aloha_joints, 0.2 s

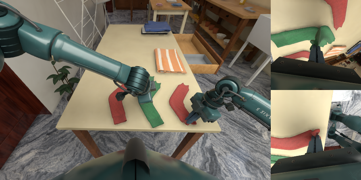R joints 29 56 -37 113 -102 88 -58, 382 -236 168, -5 32 -95, -99 -15 0, 3. L joints 105 10 -118 107 -122 55 30, 473 -50 246, 53 -23 -82, 85 17 50, 3. Torso joints 377. Base. Head 0 46. Camera 109 0 637, 70 0 -72, 0 -100 0
[1.836, 0.168, -2.058, 1.864, -2.134, 0.961, 0.519, 0.02, 0.501, 0.981, -0.643, 1.972, -1.780, 1.541, -1.013, 0.03, 0.377, 0.000, 0.000, 0.000, 0.001, 0.800]

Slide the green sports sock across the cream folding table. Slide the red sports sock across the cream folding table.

[1.806, 0.146, -2.053, 1.879, -2.163, 0.986, 0.554, 0.00, 0.497, 0.980, -0.646, 1.968, -1.785, 1.536, -1.016, 0.01, 0.378, 0.000, 0.000, 0.000, 0.003, 0.799]
